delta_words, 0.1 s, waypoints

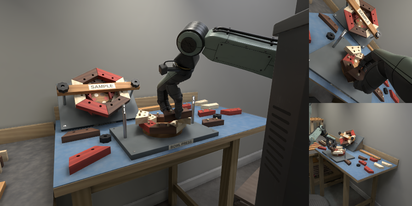R 63 166 590, 17 98 9, -49 0 87, 38, tips 19 27 148, 31 84 150, 8 84 149, -13 52 68. Base. Camera 281, 0 22 98, 100 1 0

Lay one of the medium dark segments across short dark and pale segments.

R left 2 down 6 away 1 close 14t504539486i498479494m500482493r500499500 B500500500
